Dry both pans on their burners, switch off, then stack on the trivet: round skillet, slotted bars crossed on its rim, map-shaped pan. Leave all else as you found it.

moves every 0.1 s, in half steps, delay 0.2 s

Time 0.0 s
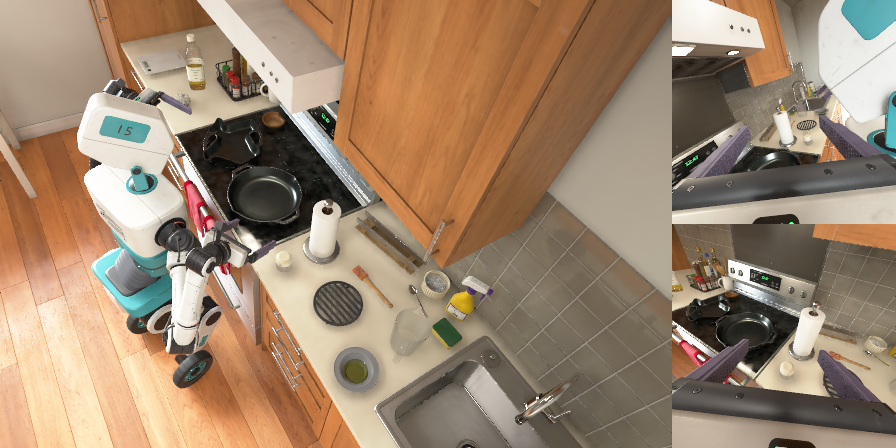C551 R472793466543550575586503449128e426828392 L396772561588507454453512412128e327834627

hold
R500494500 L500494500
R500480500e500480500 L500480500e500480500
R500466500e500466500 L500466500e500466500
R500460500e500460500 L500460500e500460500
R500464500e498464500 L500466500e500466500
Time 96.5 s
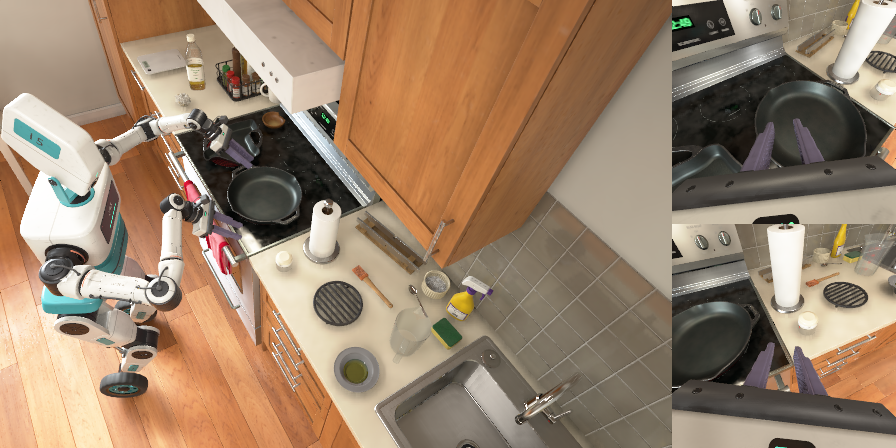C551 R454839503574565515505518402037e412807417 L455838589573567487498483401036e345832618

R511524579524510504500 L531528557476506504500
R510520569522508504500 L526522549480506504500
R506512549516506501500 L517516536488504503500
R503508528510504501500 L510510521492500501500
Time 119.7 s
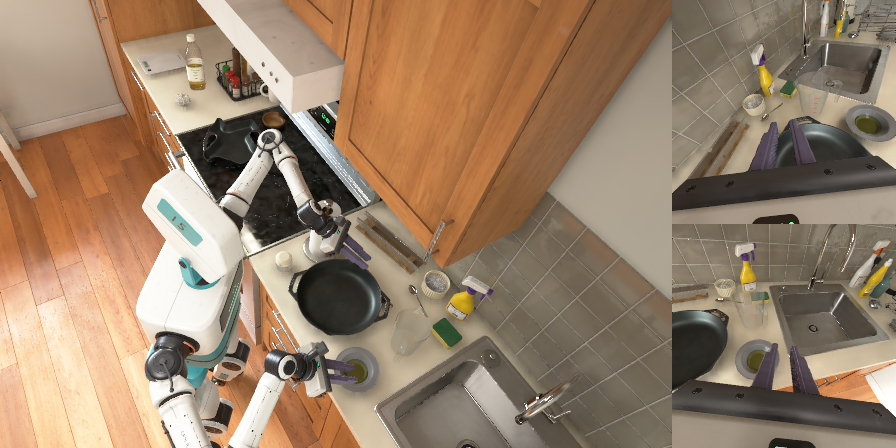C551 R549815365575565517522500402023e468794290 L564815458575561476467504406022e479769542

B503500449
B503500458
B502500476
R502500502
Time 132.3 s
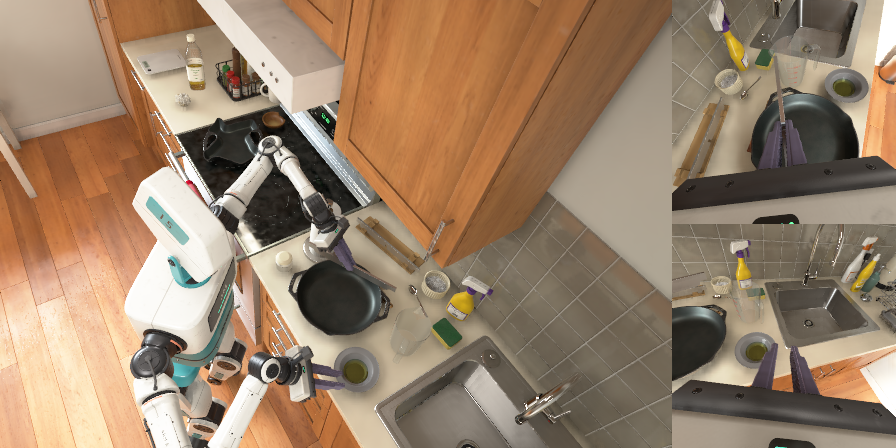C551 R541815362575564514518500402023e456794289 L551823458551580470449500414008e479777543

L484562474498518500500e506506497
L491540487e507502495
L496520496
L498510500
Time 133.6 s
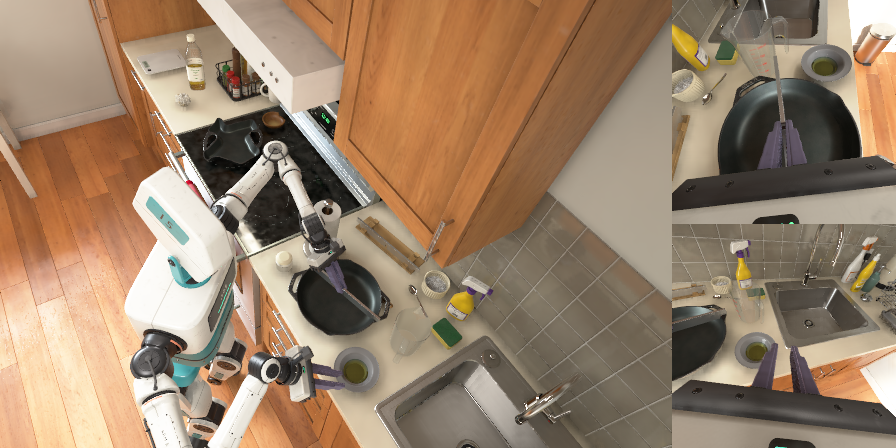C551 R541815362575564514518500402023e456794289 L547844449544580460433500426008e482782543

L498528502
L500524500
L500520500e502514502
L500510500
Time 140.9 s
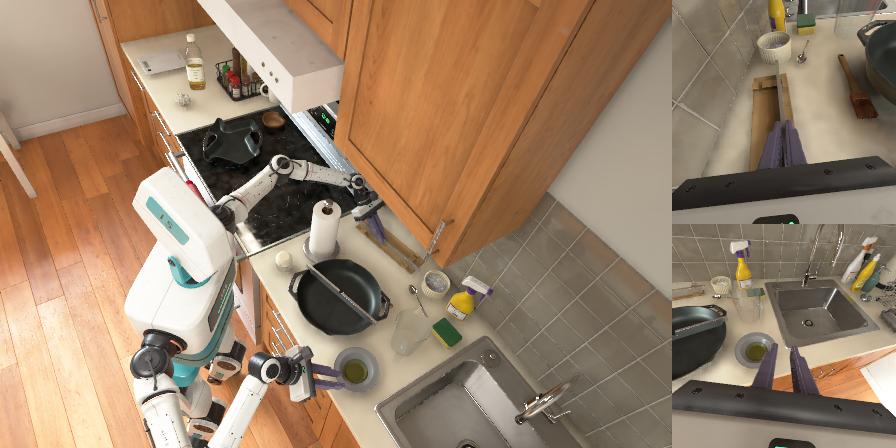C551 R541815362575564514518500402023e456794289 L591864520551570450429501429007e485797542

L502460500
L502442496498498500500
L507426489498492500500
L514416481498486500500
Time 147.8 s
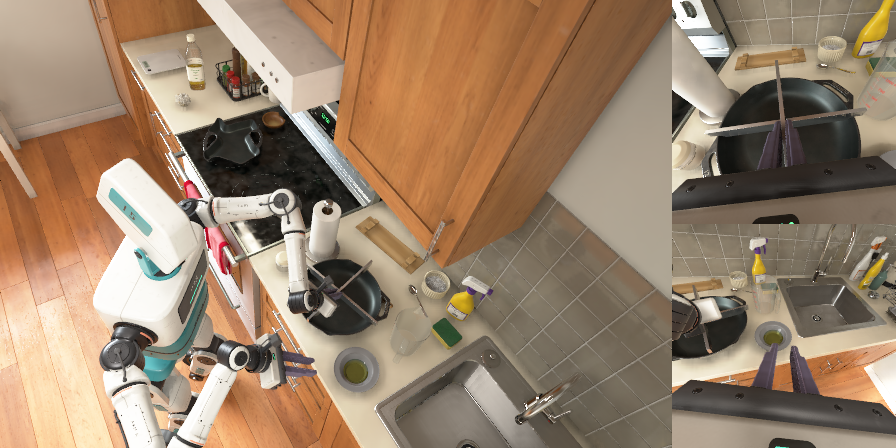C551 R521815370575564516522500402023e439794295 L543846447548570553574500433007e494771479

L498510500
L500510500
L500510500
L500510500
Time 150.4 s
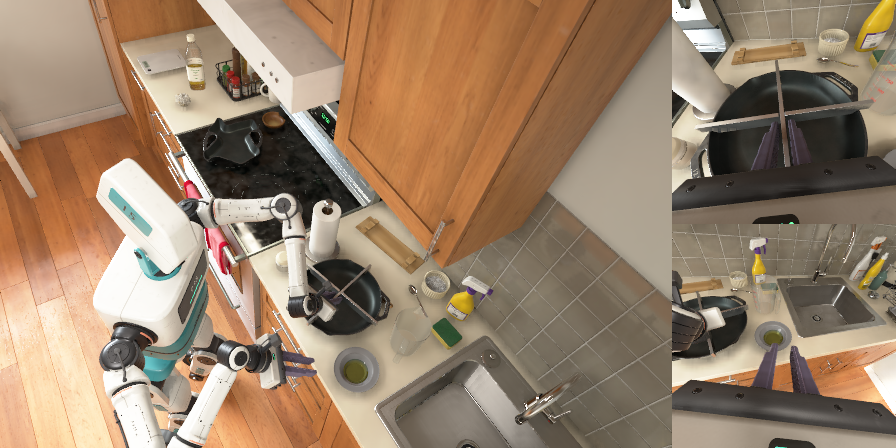C551 R521815370575564516522500402023e439794295 L543852447548570553574500433024e495775478

hold
L498496498
L495488493
L489472487
L484454482
L480440482500504500500
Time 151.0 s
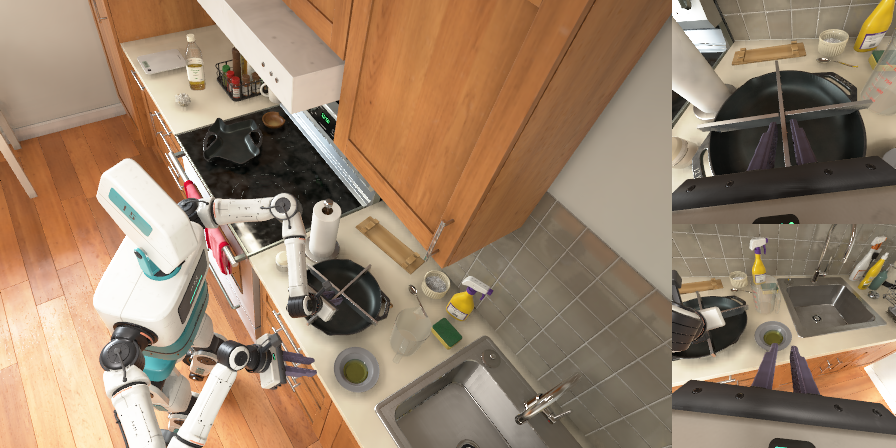C551 R521815370575564516522500402023e439794295 L542851446548570553574500433024e495774478

L475432484500510500506
L473428489500518500500e480448524
L472426495500524498500e467430529
L470426499498528498500e462430541
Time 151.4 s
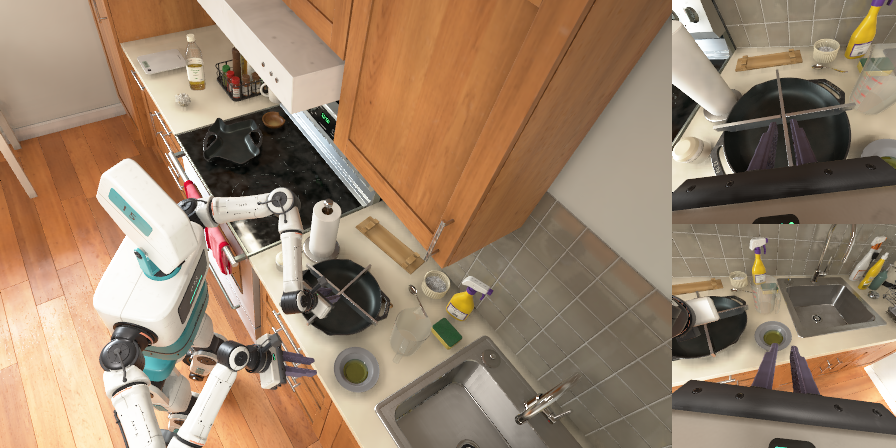C551 R521815370575564517522500402023e439794295 L538838443550570551571500430024e492767478

L468426501498532498500e465444555
L468428503498534498500e466456563
L468428503500534498500
L468426501500532500500
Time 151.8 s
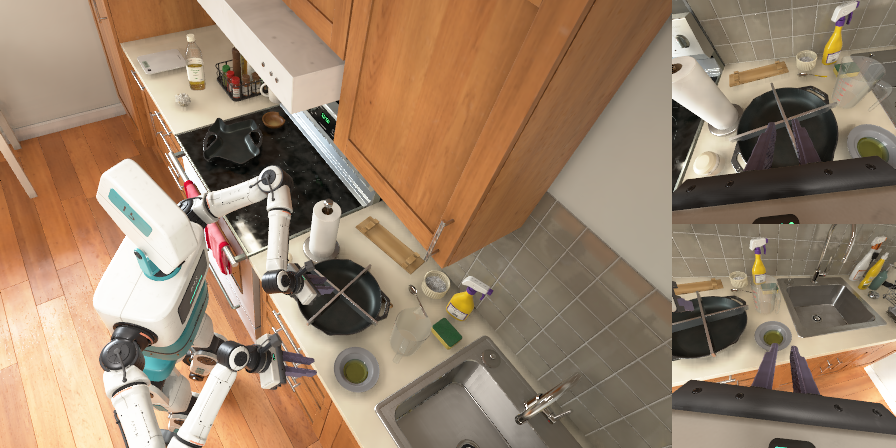C551 R521815370575564517522500402023e439794295 L531822442561569538555498416030e485754488

L468426501498532500500
L466426501498534498500
L466428501500534498500
L470434501500530498500
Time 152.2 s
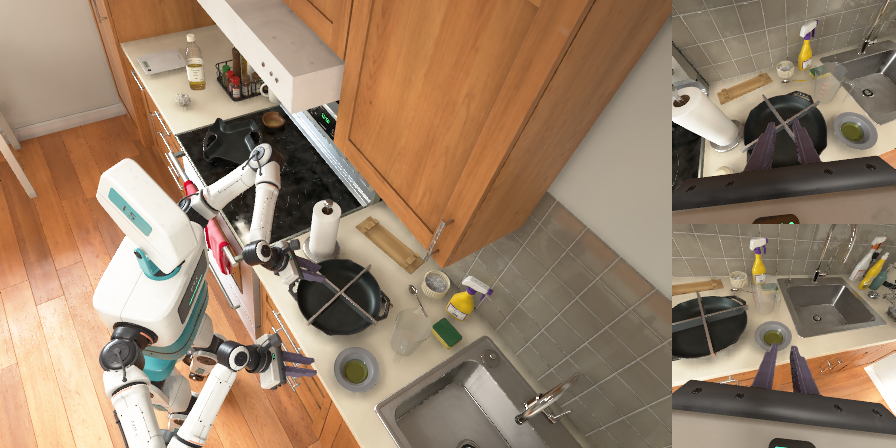C551 R521815370575564517522500402023e439794295 L524806442570568520531496405030e477747503

L474442500498526498500
L482458500500518500500e475498534
L488474501500510500500
L494488499500504500500
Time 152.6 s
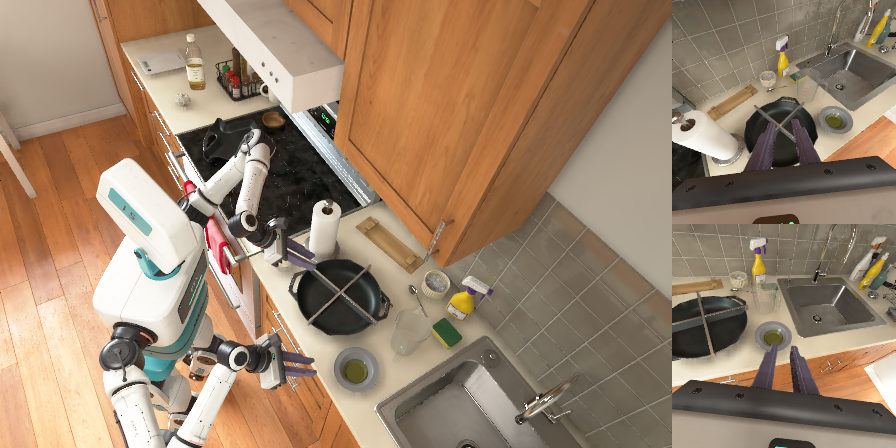C551 R521815370575564517522500402023e439794295 L517791442574567503508495400030e469746516

L498498500500502500500
hold
hold
B498500503
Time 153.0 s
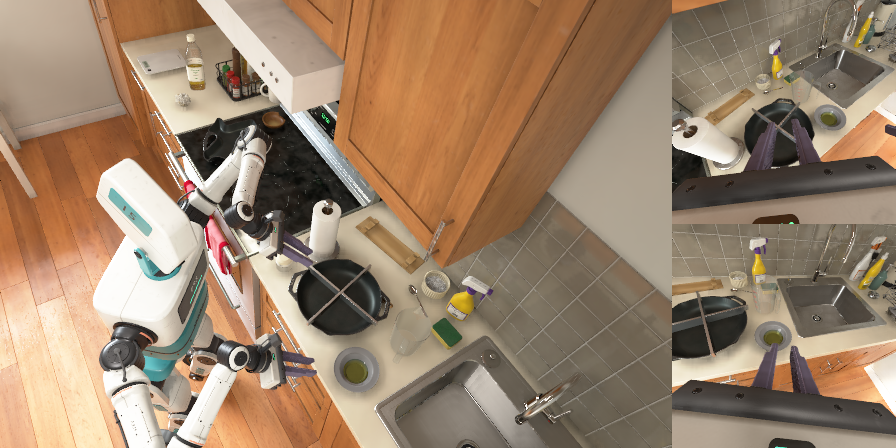C551 R521815370575564517522500402023e439794295 L515788442574567499503495400030e467746518

B491500511
L500500500 B479500524
L496498504 B467499538
R496496504 B458498550
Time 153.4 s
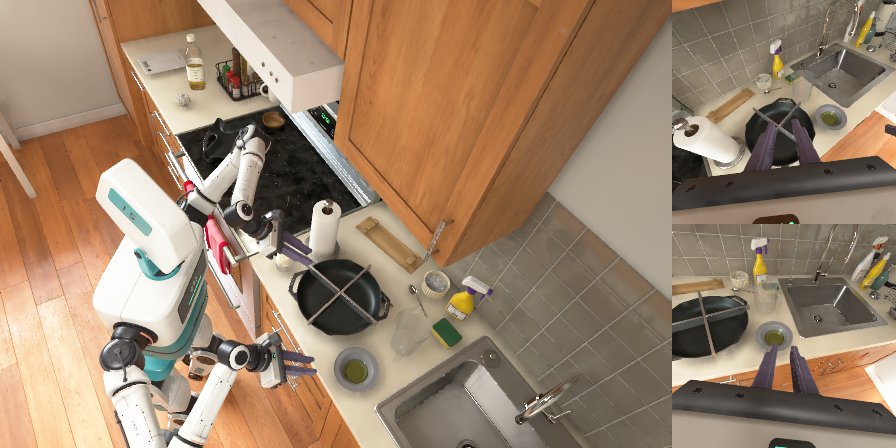C551 R521815372574565518523500403023e439794296 L514788444574567500504495400030e464746519

R498498504 B450497559
B444497567
B440496572
L496498502 B438496574
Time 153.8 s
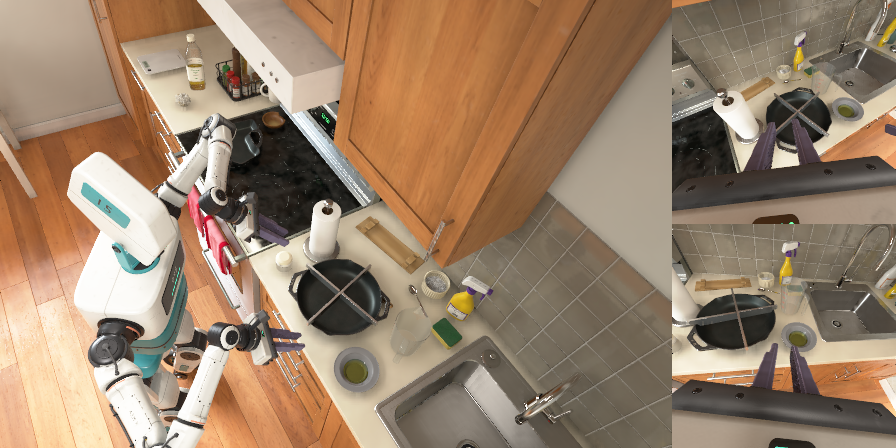C551 R510815392571565528537500407023e440794305 L493788462573567510518495402030e433746530

B438496573
B441496570
B447496565
B454497557
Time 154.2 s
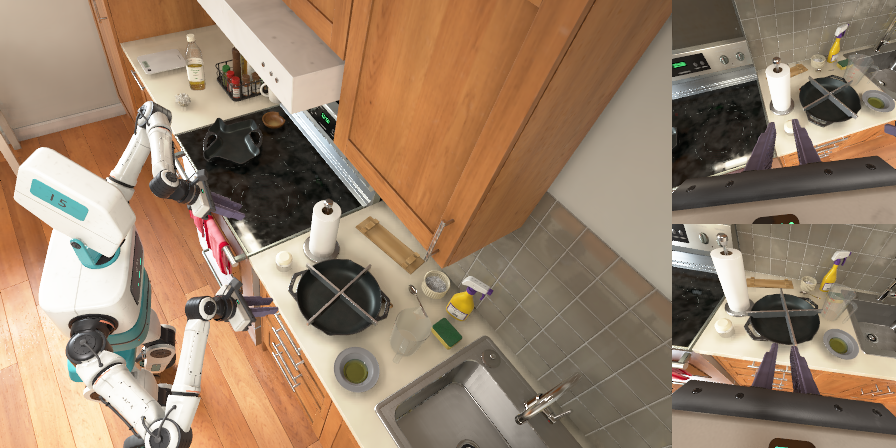C551 R487815419563564543556500417023e439794318 L454788484570567526539495408030e381746537

B462498546
L504502498 B471499534
R502502498 B482500521
L506502501 B495500509
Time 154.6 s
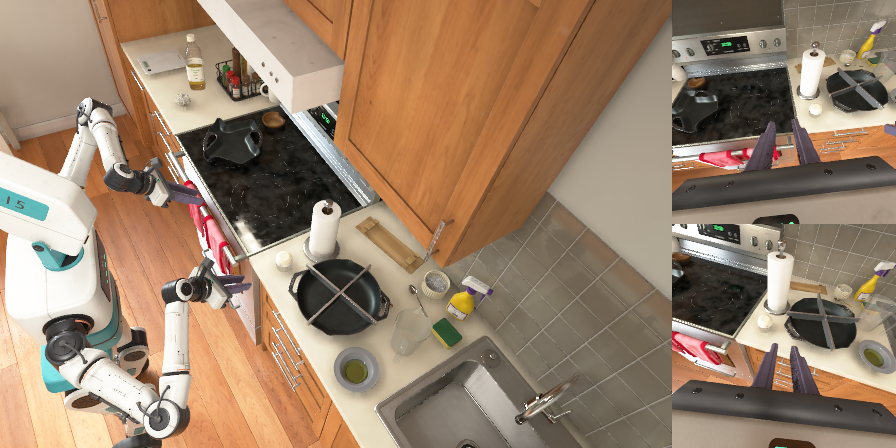C551 R466814436555564553570500428023e436794329 L422788494564567538555495417030e341746533

R504502498 L508502501 B507500509
B519500520
L502502502 B530501535
R501502506 B540502548
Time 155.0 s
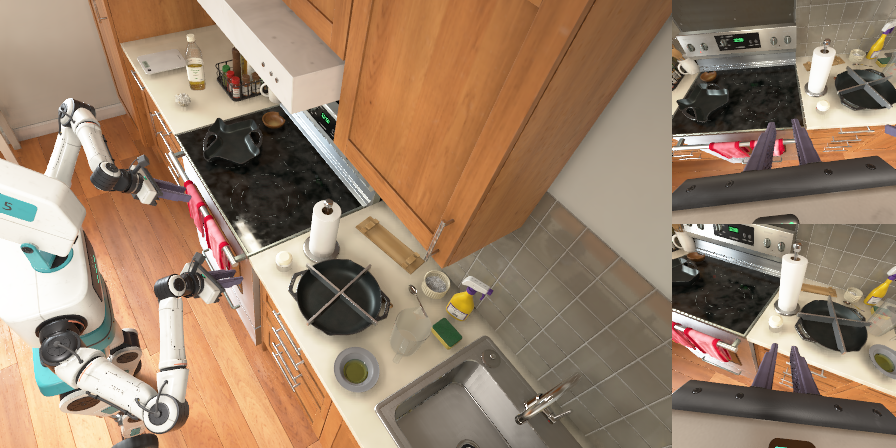C551 R461814440553564556573500432023e436794332 L415788497562567541559495419030e333746532

B549503558
R502502504 L502502504 B556503566
B560504571
B562504573
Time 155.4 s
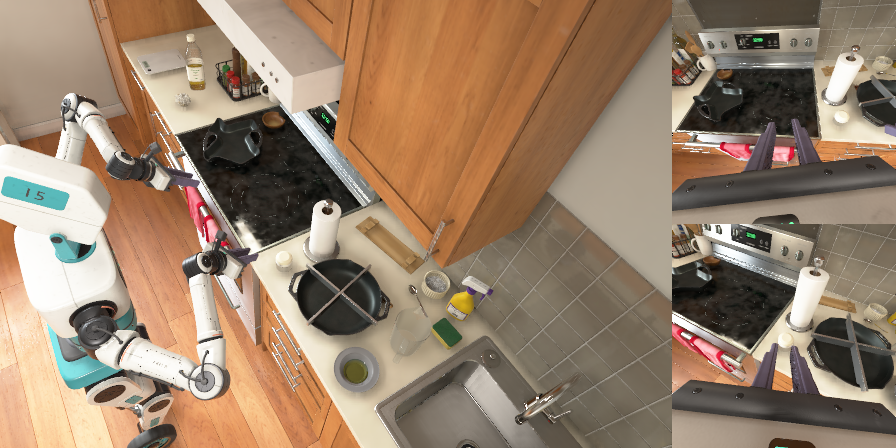C551 R471815466544564563582500442023e461794355 L418788515556567549569495428030e332746540

L498500502 B561504573
B559504570
B554504564
B546503554
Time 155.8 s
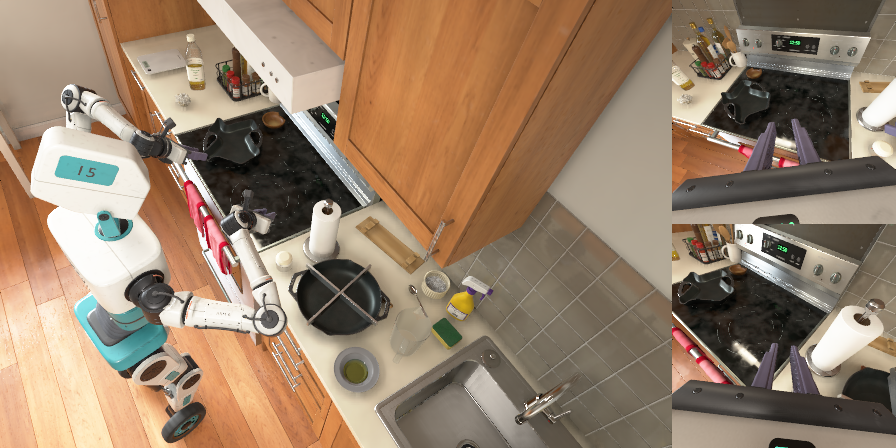C551 R480815510529565571592500461023e494794399 L417788547544567560583495445030e327746551

B536502543
B526501531
B514500518
R500498496 L500498496
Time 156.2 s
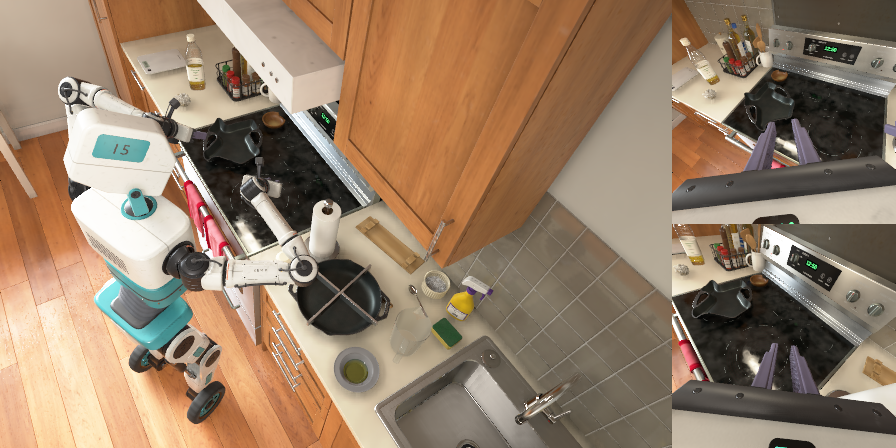C551 R479815545517565574597500478023e512794438 L411788571533567566591495460030e322746559

R501498494 L501498494
hold
hold
hold
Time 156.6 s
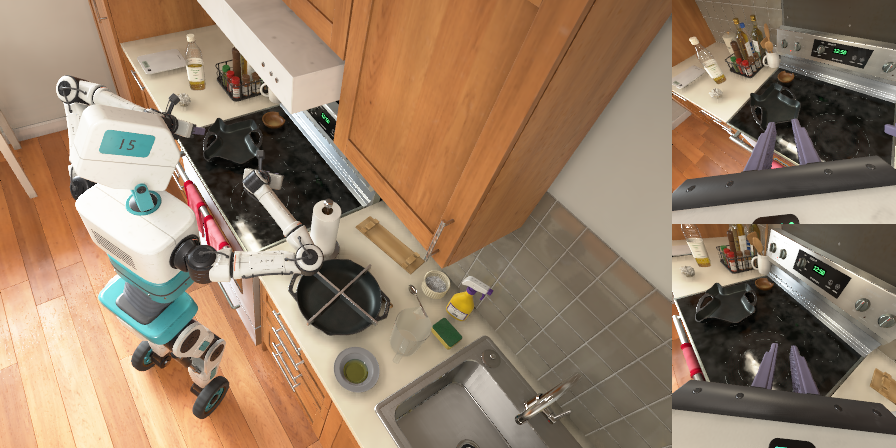C551 R479815550515564575598500481023e514794445 L410788574531567568593495463030e321746560

hold
hold
R497504506500502502507 L497506508
R493508515502504504500 L496516522498502498500
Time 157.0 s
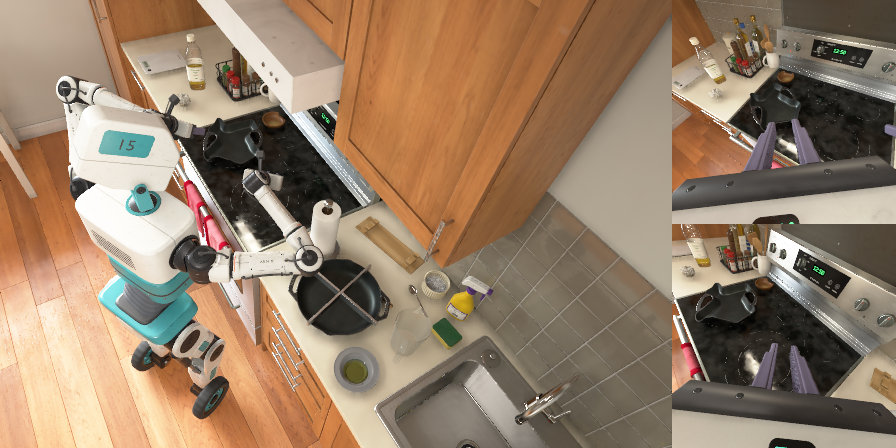C551 R479815550515564575598500481023e514794445 L410788574531567568593495463030e321746560

R485518531501508506500 L492530541497502494500
R478524542503510508500 L488544559495504491500
R473530554503514510500 L485554573493504491500
R470534560503516512500 L482560583493504489500
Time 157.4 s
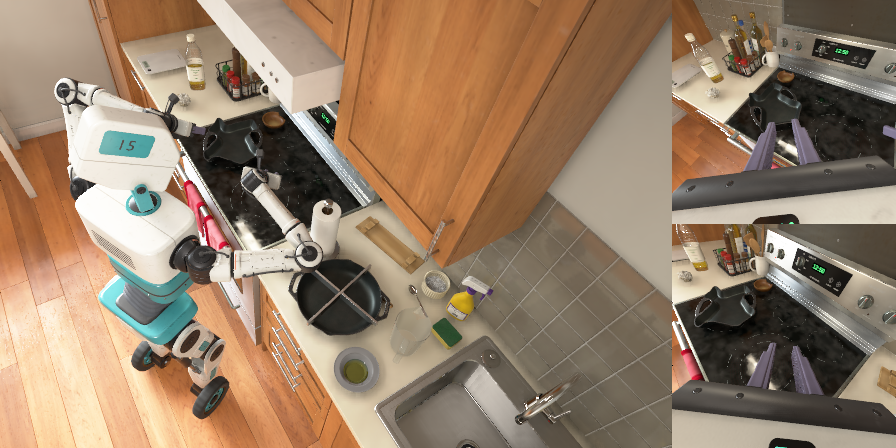C551 R476817555516564575597504477030e514795449 L409793580534567566592492462030e317750562

R468536561505516513500 L482562585493504487500
R468536561505516513500 L482562585493504489500
R470534562505516513500 L482562585493504489500e450560497
R470534562505516513500 L482562585493504489500e453550492
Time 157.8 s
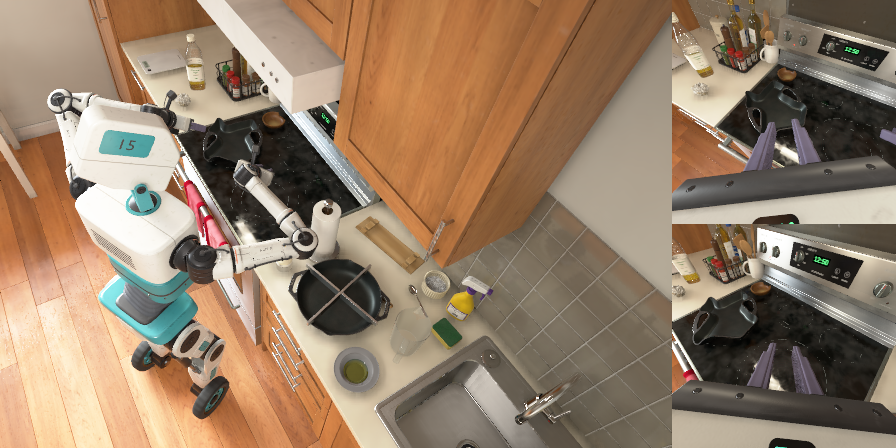C551 R470825568518564575593513466030e510799464 L405806598541568561590482460030e305766567

R468534561505516513500 L482562585495504489500
R468534561505516513500 L482562587495502489500
R470534562507516513500e459518552 L482562587495502489500
R470536562507516513500 L484562585495502489500
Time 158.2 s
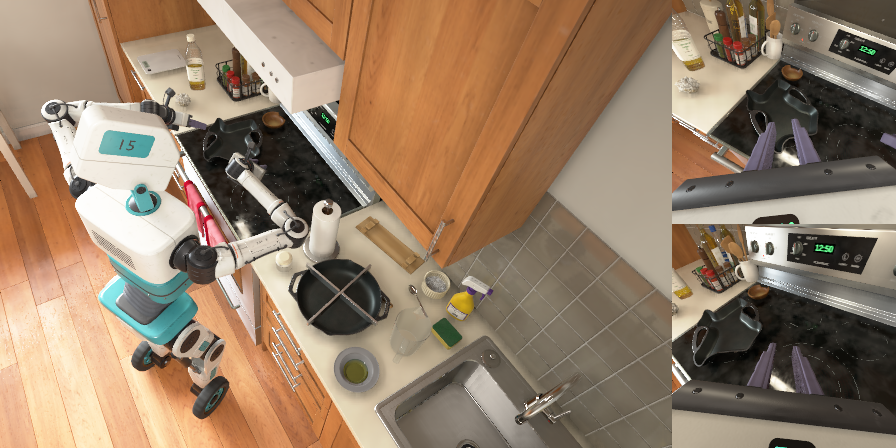C551 R463832582522564574586523455030e502805478 L401820616548568556587474458030e296778566

R468534561505516513500 L484560585495502489500
R468534561505516513500 L482560587495502489500
R470536562505516513500 L482560587495500489500
R470534560505514513500 L484558585495500489500
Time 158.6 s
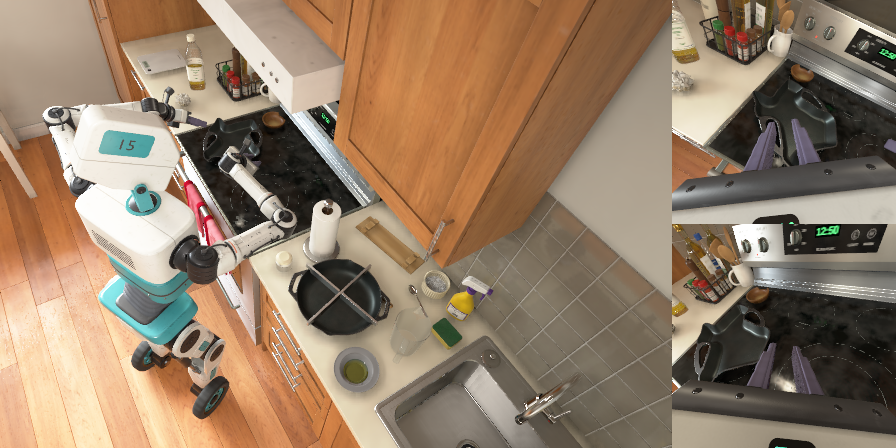C551 R456840595525563573577533445030e492809490 L397833635553566552584465458030e294785566

R473532554505512513500 L487552577497500490500
R475526548505512511500 L488544567497500492500
R483518533503510506500e466500521 L492532547
R490510519502504504500e483492512 L497518530500500496500
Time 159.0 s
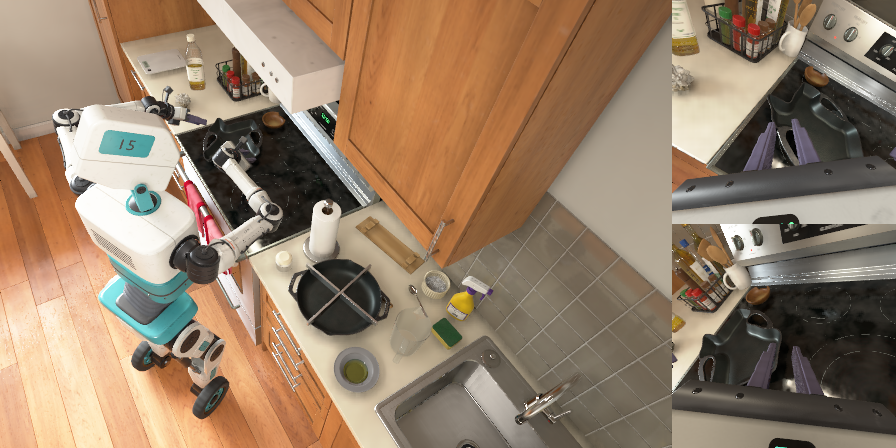C551 R450848608527564572567541439030e479813499 L393846653558564550581458459030e298790569

R497502508502502502500e493494505 L501506514
R498500502
hold
hold
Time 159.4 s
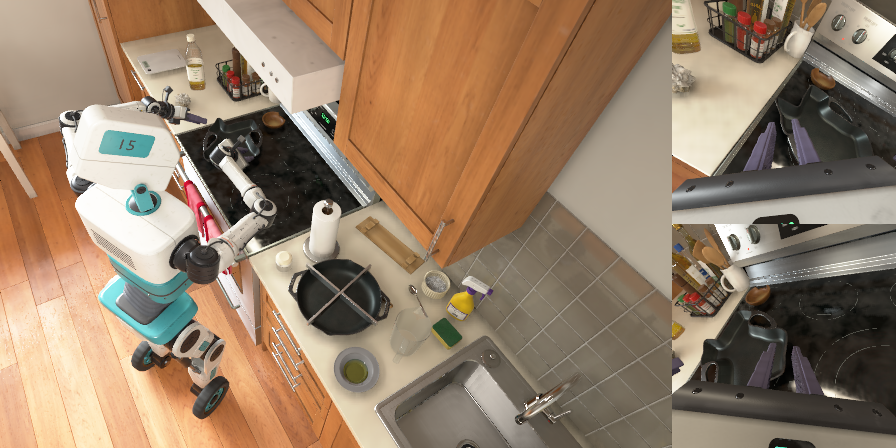C551 R448850611528564572564544437030e474813503 L392850658560563549580456459030e301793571

hold
hold
hold
L502500498
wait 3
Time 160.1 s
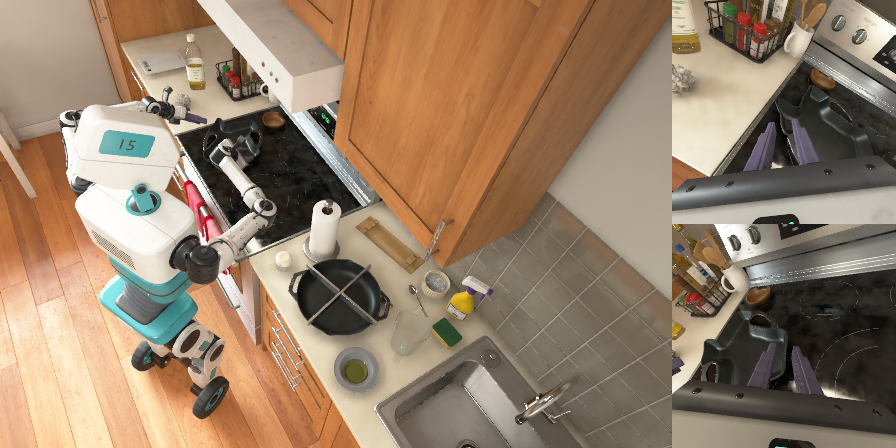C551 R448850611528563572564544437030e474813503 L392850658560563549580456459030e301793571

R502506504 L502504502
R505512511 L507510507
R506522517e493494505 L515520511
R510530525e491488507 L521530516
R513536531e483496508 L524536522500498500500
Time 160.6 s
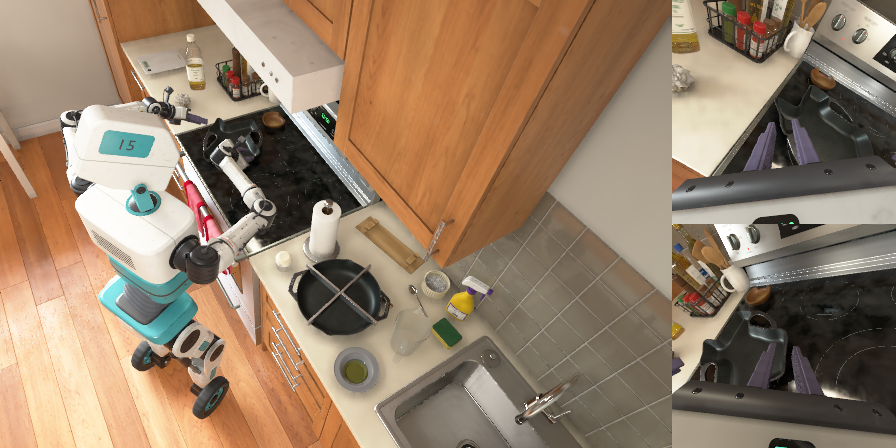C551 R449851612528563572564544437030e473813503 L393851659560563549580456459030e302793572

R515540534500498500500 L526542524
R513538531 L526538522
R512532527 L520534518500500502500
R506524519 L515522513
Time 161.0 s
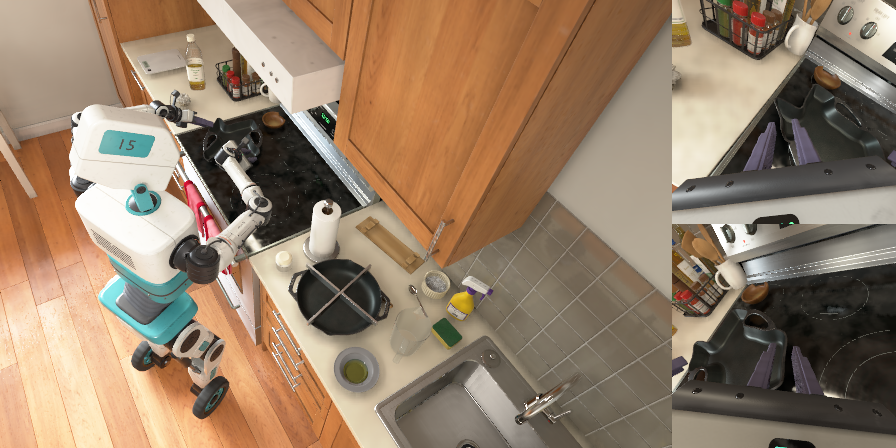C551 R451858619528564572564544437030e470813505 L398858663559563550580456460030e310797575

R503516510 L509514509
R504506504 L504506504
hold
hold
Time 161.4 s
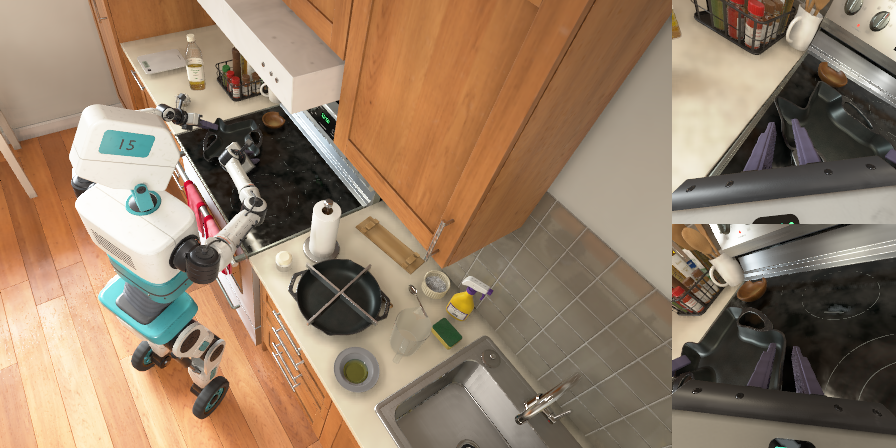C551 R453864623527564572564544437030e465815506 L402864666559564549581457460030e316800577

R500498500500500500470 L500500500500500500470
hold
hold
hold
hold
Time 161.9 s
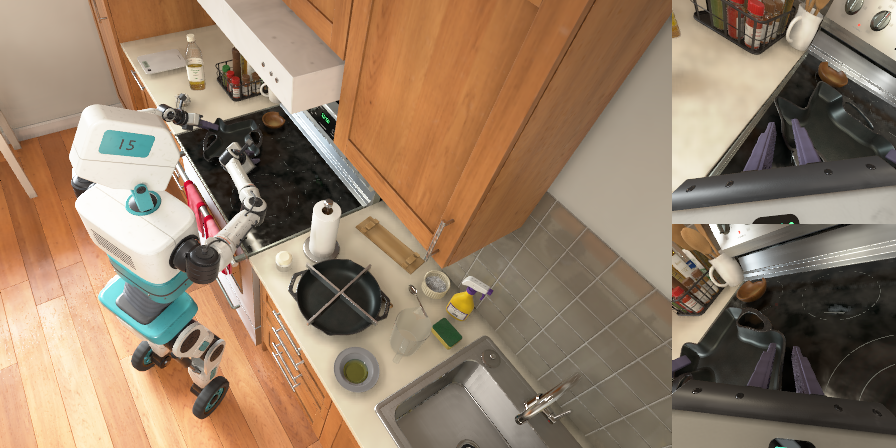C551 R453864623527564572564544437028e465815506 L402864666559564549581457460030e316800577

R500502500
hold
hold
R502502500 L500498500500502496500
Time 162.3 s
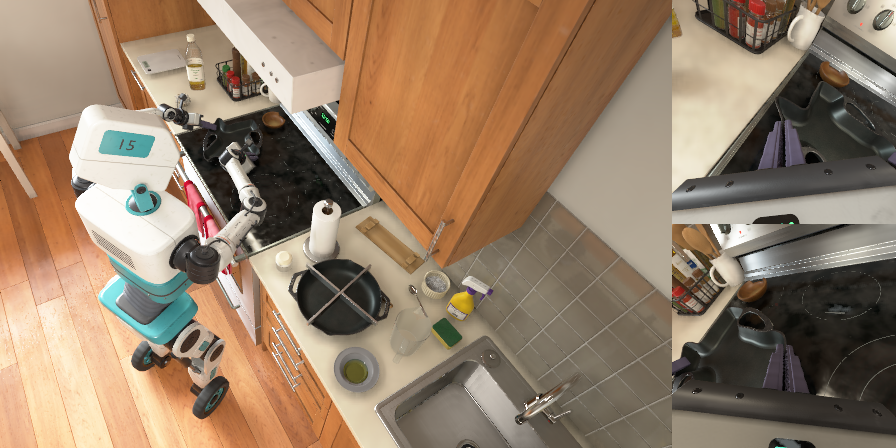C551 R453864623527563572565544437005e465815506 L402864666558565550582457461006e317800577

hold
hold
R502498500 L500494498
R502490500 L500486498
R504478498 L502474496
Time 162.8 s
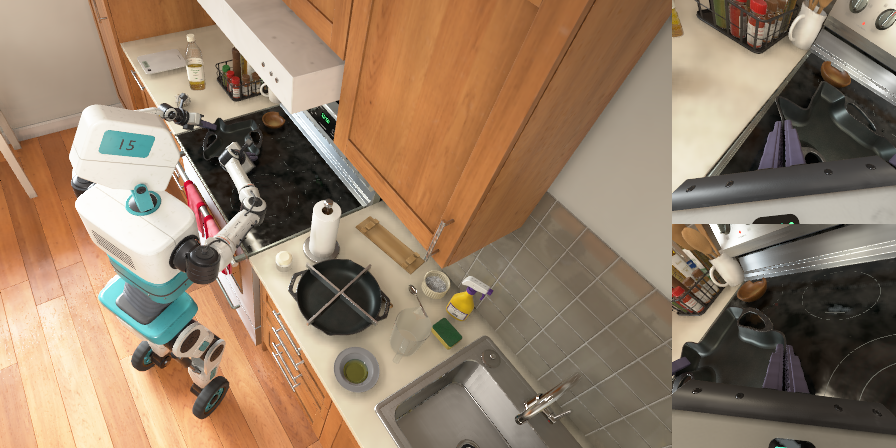C551 R453864623527564572564544437005e465815506 L402864667557566550582458462005e317799577

R507462495 L505458490
R516440483 L512436479
R523430470 L519426464e479460492
R530426457 L527416450e473450489
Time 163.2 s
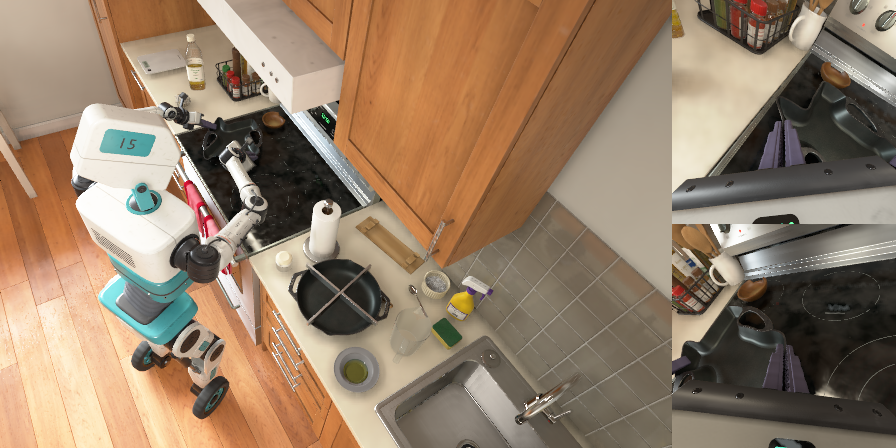C551 R453862623527565571565543437005e467813506 L402862667557566550582457463005e316798577

R537428447 L534418441
R542428440 L538420433
R544428434 L541422429
R546426434 L543422428
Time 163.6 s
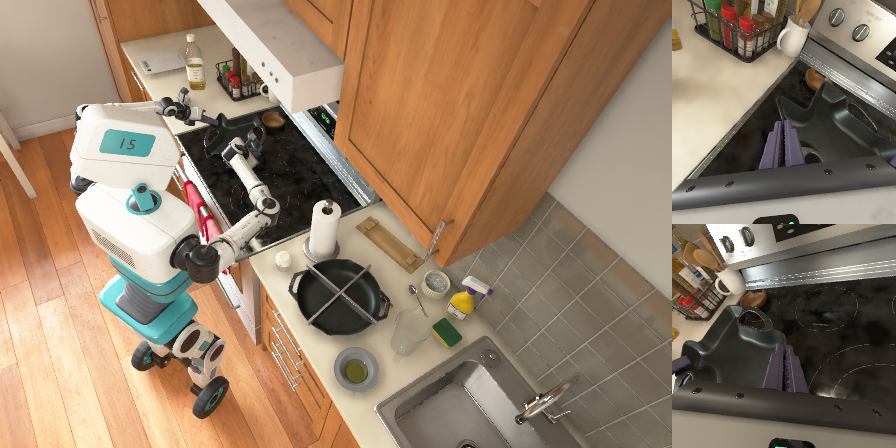C551 R458849614526564572565544437005e479809501 L407849658556566551583458462005e313787576

R546426434 L543422428
R544428432 L543422428
R544426432e549464450 L543422428e501466492
R544426434 L541422427
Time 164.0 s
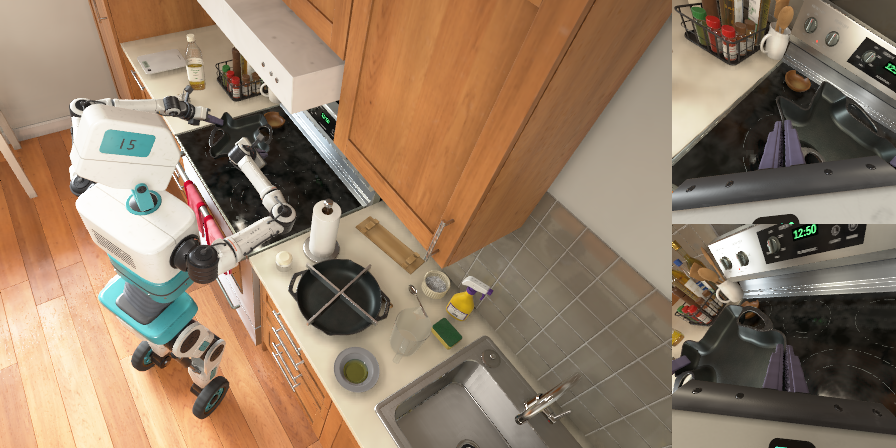C551 R467836600526565572565544438005e492804491 L416836643556566551583458463005e312780574

R544426434 L541422427
R544428434 L543422430
R544428432 L543422430
R544426432 L543422428
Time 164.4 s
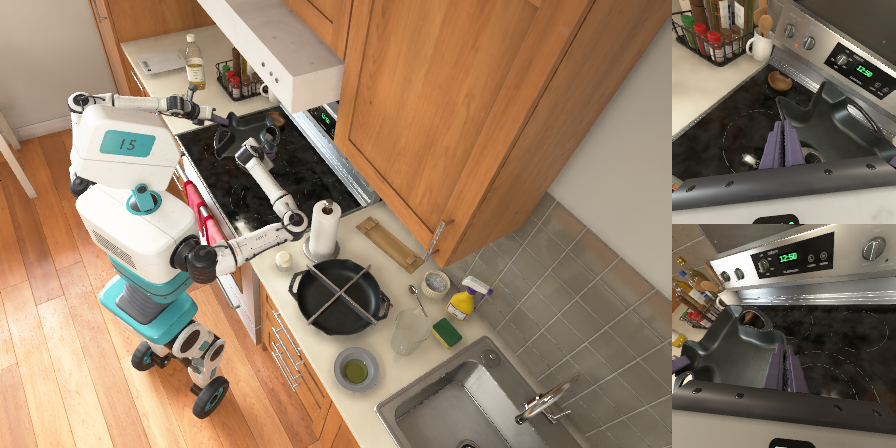C551 R476823586526565572565544438005e502798479 L424823629556566551583458463005e315773573

R544426432 L541422427e521462490
R544426434 L541422427e523458486
R544428432 L541422427e525460486
R544428432 L541422427e528462484
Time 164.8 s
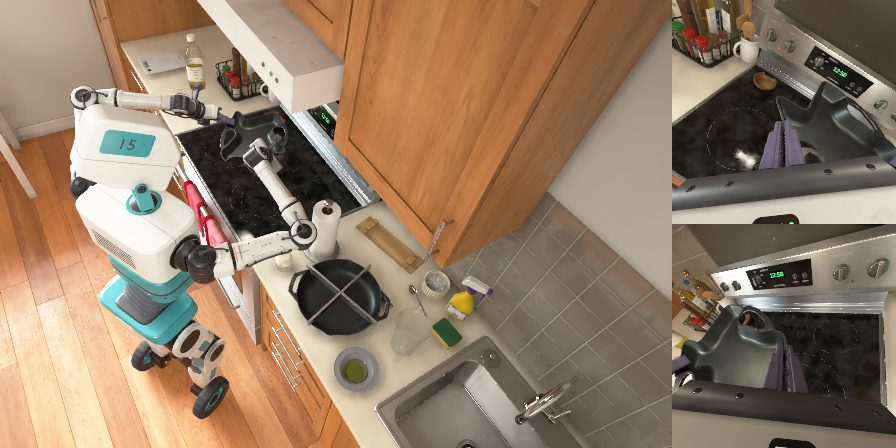C551 R484810572526565572565544437005e509793467 L433810615556566550583458463005e321765572

R544426432 L541420427e530462483
R544428432 L541422427e532464481
R542428432 L541422427e532462479
R542428434 L541424429e532464477
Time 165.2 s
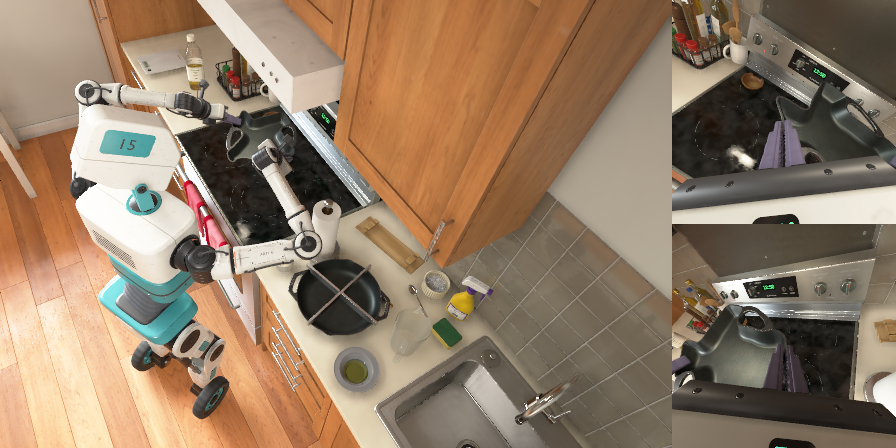C551 R493797558525565572565544438005e513789454 L442797601556566551583458463005e329756568

R540430435 L539426431e530466475
R533440445 L532434441e526474476
R528450454 L525444450e518480482
R519462470 L517458465e509486487
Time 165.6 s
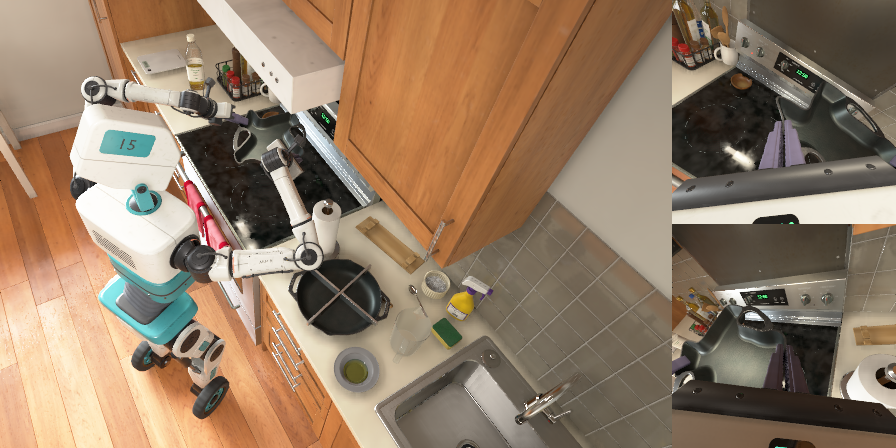C551 R502785544526565572565544437005e514785442 L451785587556566550583458463005e339747563

R512472481 L510466477
R505482490 L503476486
R502486496
hold
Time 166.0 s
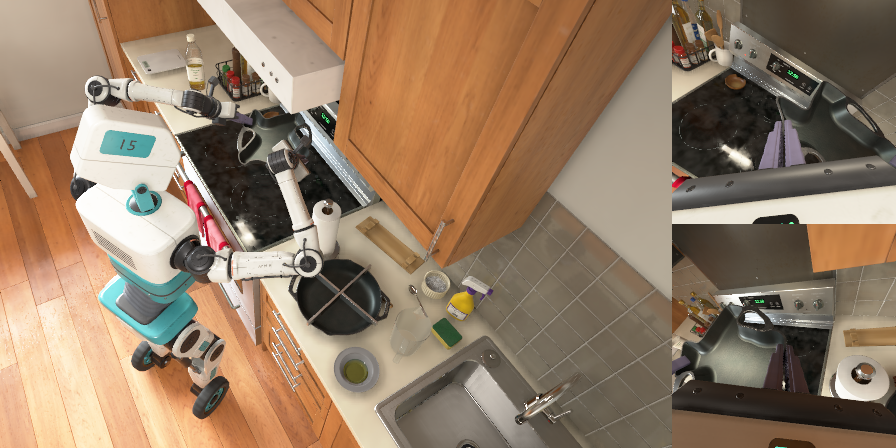C551 R506778537526565572565544437005e514784437 L455778580556566551583458463005e343743559

hold
B499500497
B496500487
B493500474
R503488492 L501482488 B489500461
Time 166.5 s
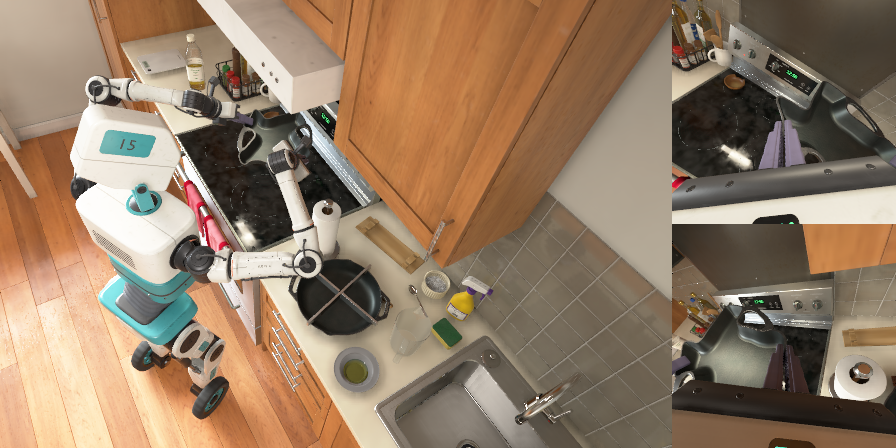C551 R507778536526565571564544437005e514784437 L456778579557566550582458462005e344743559

B486501449
R503488492 B483501440
L497482490 B482501433
B480501428
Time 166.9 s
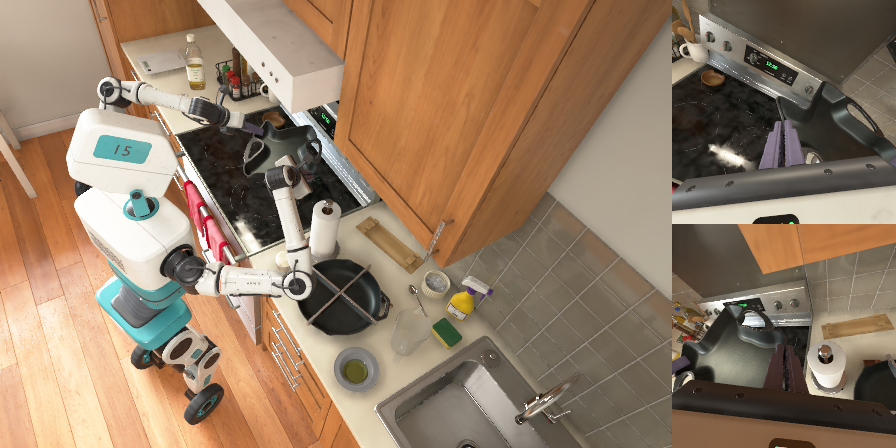C551 R513778514536565567555544429005e508784418 L468778564563566542577458451005e353743559

L499482492 B480502425
B480502426
B481501429
B482501435
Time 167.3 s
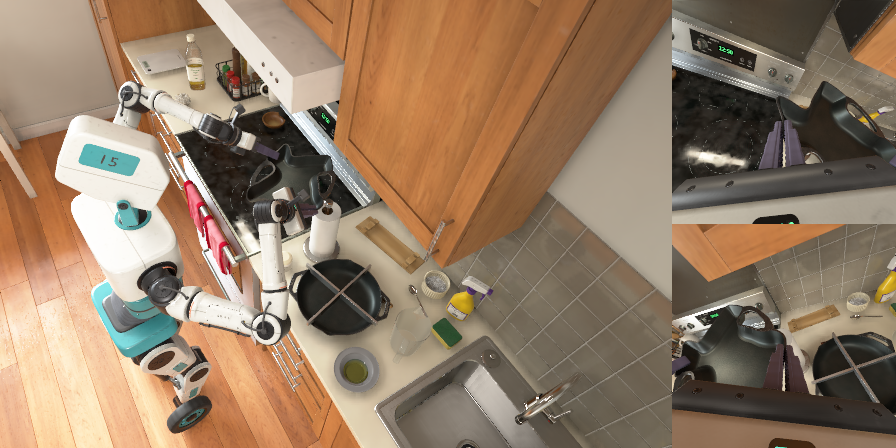C551 R516778476549565558538544419005e491784385 L484778535570566528564458436005e370743555

R498486498 B484501443
L494484497 B487501453
R498486502 B491500465
B495500478
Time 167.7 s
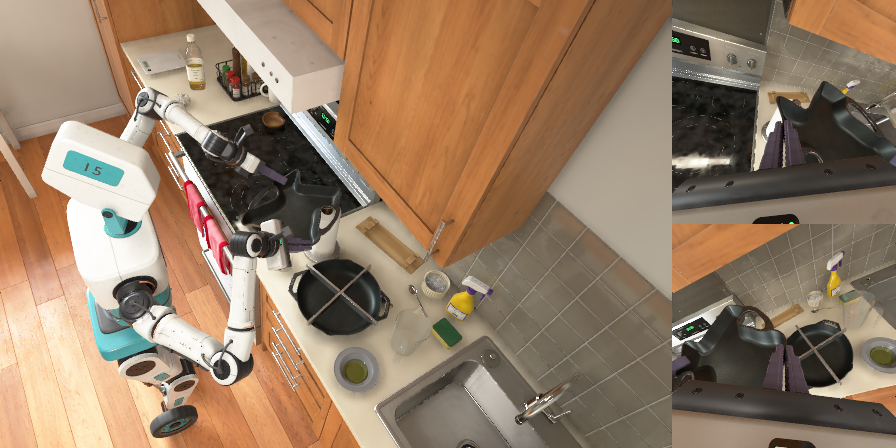C551 R512778444560565548522544413005e469784358 L491778508574565514551458425005e384743549

R502488502 L496484502
R502488504
hold
hold
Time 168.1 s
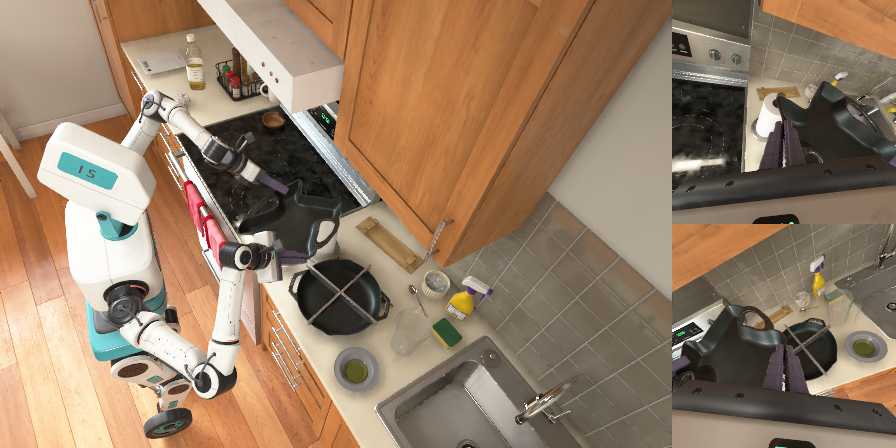C551 R510778436562565544518544412005e460784350 L493778500575565510547458422005e389743547

L495484493
hold
hold
hold
